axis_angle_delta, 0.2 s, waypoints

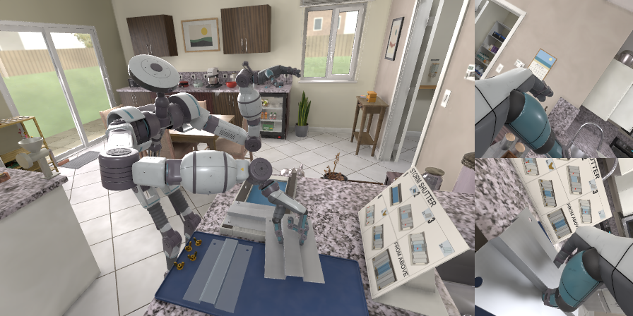R 944 -228 136, 21 -45 -87, 91 42 1, 27, tips 22 25 153, 24 90 155, 9 55 79. L 654 374 563, 90 -35 -24, -42 -85 -33, 119, tips 21 14 152, 30 -130 154, 6 -130 154. Base. Camera 1141 -798 731, -52 74 -44, 83 56 -5

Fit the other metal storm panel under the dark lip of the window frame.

right position: -3.5 4.4 0.9; rotation: 0.06 0.07 1.00 9.1; gripper: 1.2; thumb: 0.4 3.5 -1.0; index: 0.4 -3.5 -1.1; middle: 0.0 0.1 -0.1
left position: 0.0 0.0 0.1; rotation: 0.24 0.11 0.96 0.1
base: 0.0 0.0 0.0
